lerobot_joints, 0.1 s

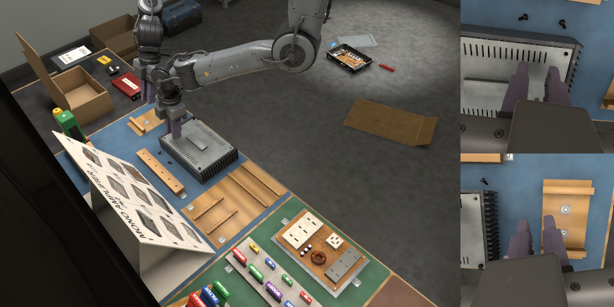R joints -18 41 -41 108 -4 -51 47, 276 -209 132, 34 7 -94, 20 -98 0, 17. L joints 6 2 -60 73 -4 -70 60, 288 -64 89, 11 -2 -99, -6 -100 2, 22. Torso joints 768. Base. Camera 645 677 868, -40 -53 -75, -74 66 -7
{"right_j1.pos": -17.5, "right_j2.pos": 40.9, "right_j3.pos": -40.6, "right_j4.pos": 107.7, "right_j5.pos": -3.7, "right_j6.pos": -51.4, "right_j7.pos": 47.2, "right_grip.pos": 18, "left_j1.pos": 5.7, "left_j2.pos": 1.9, "left_j3.pos": -59.9, "left_j4.pos": 73.2, "left_j5.pos": -3.7, "left_j6.pos": -70.1, "left_j7.pos": 60.2, "left_grip.pos": 24, "t1.pos": 767.5, "forward.pos": 0.0, "left.pos": 0.0, "turn_left.pos": 0.0}

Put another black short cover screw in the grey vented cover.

{"right_j1.pos": -17.5, "right_j2.pos": 40.9, "right_j3.pos": -40.6, "right_j4.pos": 107.7, "right_j5.pos": -3.8, "right_j6.pos": -51.4, "right_j7.pos": 47.2, "right_grip.pos": 18, "left_j1.pos": 6.7, "left_j2.pos": -3.1, "left_j3.pos": -47.2, "left_j4.pos": 67.3, "left_j5.pos": -5.5, "left_j6.pos": -72.8, "left_j7.pos": 60.6, "left_grip.pos": 24, "t1.pos": 767.5, "forward.pos": 0.0, "left.pos": 0.0, "turn_left.pos": 0.0}
